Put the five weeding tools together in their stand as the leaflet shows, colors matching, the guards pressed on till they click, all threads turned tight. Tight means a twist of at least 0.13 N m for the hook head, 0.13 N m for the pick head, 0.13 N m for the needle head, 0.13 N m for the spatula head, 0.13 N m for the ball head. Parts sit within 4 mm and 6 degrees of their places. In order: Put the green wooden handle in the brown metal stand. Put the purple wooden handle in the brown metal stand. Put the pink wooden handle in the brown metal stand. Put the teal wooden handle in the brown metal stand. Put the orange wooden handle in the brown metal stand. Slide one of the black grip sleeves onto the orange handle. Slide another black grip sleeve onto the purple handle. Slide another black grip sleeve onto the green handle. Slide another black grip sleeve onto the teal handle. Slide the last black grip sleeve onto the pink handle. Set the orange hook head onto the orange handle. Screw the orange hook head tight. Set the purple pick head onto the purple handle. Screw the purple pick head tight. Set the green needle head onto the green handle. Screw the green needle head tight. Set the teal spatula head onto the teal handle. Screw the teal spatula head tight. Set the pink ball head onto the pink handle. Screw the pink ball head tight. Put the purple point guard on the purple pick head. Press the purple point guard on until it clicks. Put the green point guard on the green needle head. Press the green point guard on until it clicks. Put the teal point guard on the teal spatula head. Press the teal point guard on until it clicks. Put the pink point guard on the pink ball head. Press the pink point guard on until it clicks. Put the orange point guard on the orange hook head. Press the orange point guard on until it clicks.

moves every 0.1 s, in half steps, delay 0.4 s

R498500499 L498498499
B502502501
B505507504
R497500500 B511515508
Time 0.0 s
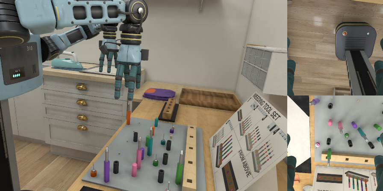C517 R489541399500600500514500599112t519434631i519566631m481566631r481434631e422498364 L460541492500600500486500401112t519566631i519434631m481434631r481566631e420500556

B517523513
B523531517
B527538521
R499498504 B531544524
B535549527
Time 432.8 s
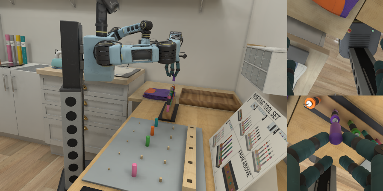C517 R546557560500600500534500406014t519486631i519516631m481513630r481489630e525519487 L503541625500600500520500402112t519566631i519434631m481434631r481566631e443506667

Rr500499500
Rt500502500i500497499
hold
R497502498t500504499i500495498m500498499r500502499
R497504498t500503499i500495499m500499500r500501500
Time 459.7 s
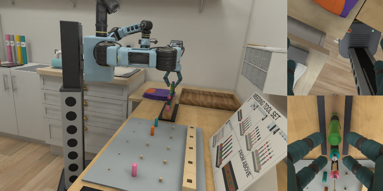C517 R546569543500600500597500476027t519478631i519522631m481519630r481480630e523524470 L503541624500600500520500402112t519566631i519434631m481434631r481566631e443507667

R487446473
R469444433
R451462393
R439484360e441498366
R432502345
R432528348
R434556356
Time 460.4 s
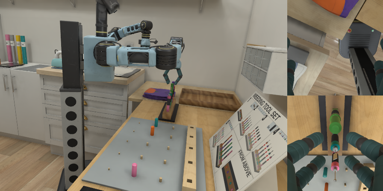C517 R544564540500600500597500477028t519478631i519522631m481521631r481478631e523522467 L503541625500600500520500402112t519566631i519434631m481434631r481566631e443507667

R440588371
R445610384
R448626394
R453628402
R458614415
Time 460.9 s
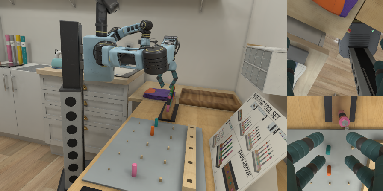C517 R533565512501600501597499477028t519478631i519522631m481521631r481478631e508524440 L503541624500600500520500402112t519566631i519434631m481434631r481566631e443507667

R466594431
R475564452
R485540469500502500500
hold
R495508494
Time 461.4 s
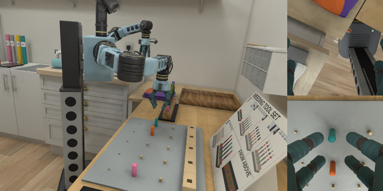C517 R524588491500600500597500476028t519478631i519522631m481521631r481478631e487528424 L503541624500600500520500402112t519566631i519434631m481434631r481566631e443506667

R497502498500500500500
hold
hold
hold
hold
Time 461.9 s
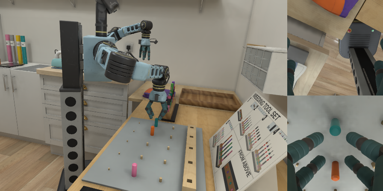C517 R521597485500600500597500476028t519478631i519522631m481521631r481478631e480528421 L503541624500600500520500402112t519566631i519434631m481434631r481566631e443506667

hold
R500498503
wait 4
R499508502
R499516502
R500528503
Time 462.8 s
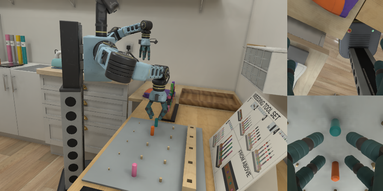C517 R521597485500600500597500476028t519478631i519522631m481521631r481478631e480528422 L503541624500600500520500402112t519566631i519434631m481434631r481566631e443506667

R499534502t500504500i500495500m500495500r500505500
R497532500
R497522500t500504500i500495500r500505500
R498512499t500504500i500495500m500495500r500505500
Rt500504500r500504500
Rt500502500i500497499m500497499r500504499
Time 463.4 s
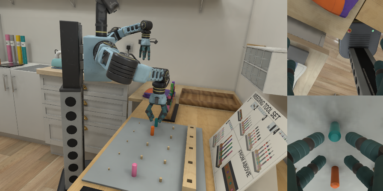C517 R521601485500600500597500476024t519480631i519520631m481519631r481480631e481529422 L503541624500600500520500402112t519566631i519434631m481434631r481566631e443506667

Rt500505498i500491497m500492497r500509497
R497496500t500509496i500485494m500487494r500514494
R497490500t500509496m500488494r500513494
R497478500t500509497i500485494m500491497
R498468499t500505499i500490496m500498500r500502499
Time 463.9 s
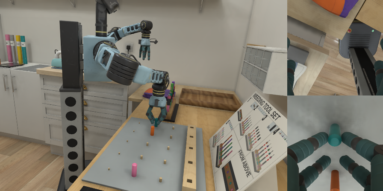C517 R521603485500600500597500476015t519484631i519515631m481513630r481487631e482530422 L503541624500600500520500402112t519566631i519434631m481434631r481566631e443506667

R498460499t500503500i500493498m500502501r500498501
R497458500i500494498
R499468502i500495498
Rt500503499m500501501r500499501
Ri500495499m500501501r500498501
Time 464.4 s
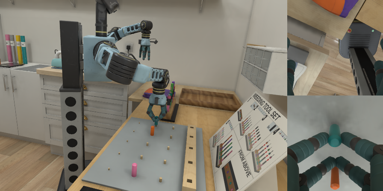C517 R521600485500600500597500476012t519485631i519514631m481507628r481494628e481529422 L503541624500600500520500402112t519566631i519434631m481434631r481566631e443506667

hold
hold
R507474515i500495498
R515448531
R526414553
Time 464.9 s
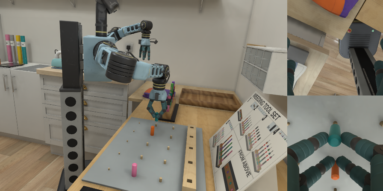C517 R521595486500600500597500476013t519485631i519514631m481509629r481491629e480528422 L503541624500600500520500402112t519566631i519434631m481434631r481566631e443506667

R533392571e581490539 Le500500500
R538378581
R541372586
R543372590
R544376596i500494498m500499500r500501500
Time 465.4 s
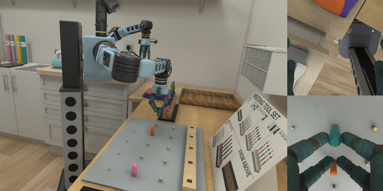C517 R524587490500600500597500476013t519485631i519514631m481509629r481491629e484528423 L503541624500600500520500402112t519566631i519434631m481434631r481566631e443506667

R549402610t500504498m500498499r500502499
R554432620
R553464615i500493498
R545486599t500504499i500491497m500498499r500502499e557484593
R531498569t500506498i500489496m500496498r500504498
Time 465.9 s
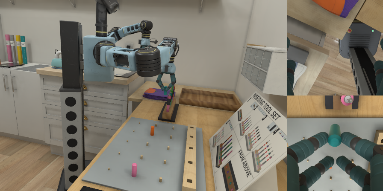C517 R532563507500600500597500476013t519485631i519514631m481509629r481491629e503524436 L503541624500600500520500402112t519566631i519434631m481434631r481566631e443506667

R520502544r500505498
R509502521t500507498i500489496m500496499
Rt500506499i500491497m500498500r500502500
Rt500503499i500495498m500502501r500498501
R499500502501500498500r500498501
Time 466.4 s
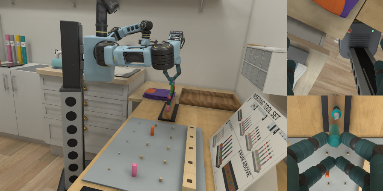C517 R541557527499600499597501476012t519485630i519514631m481507628r481493628e518520456 L503541625500600500520500402112t519566631i519434631m481434631r481566631e443506667

R498500499t500503499
hold
R498500499
R498508499
R500514500
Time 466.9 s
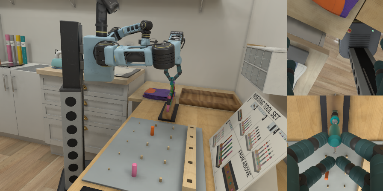C517 R542557529500600500597500476013t519485631i519514631m481508629r481492629e519520458 L503541624500600500520500402112t519566631i519434631m481434631r481566631e443506667

R498520499
R498522499
R498526499
R498530499
R498534499
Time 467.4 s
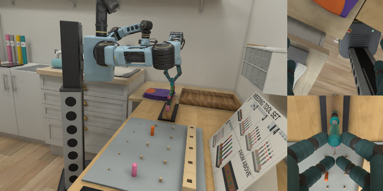C517 R542559529500600500597500476013t519485631i519514631m481509629r481492629e519520458 L503541624500600500520500402112t519566631i519434631m481434631r481566631e443506667

R498534499
R498528499
R498522499
R497518498
R497516498
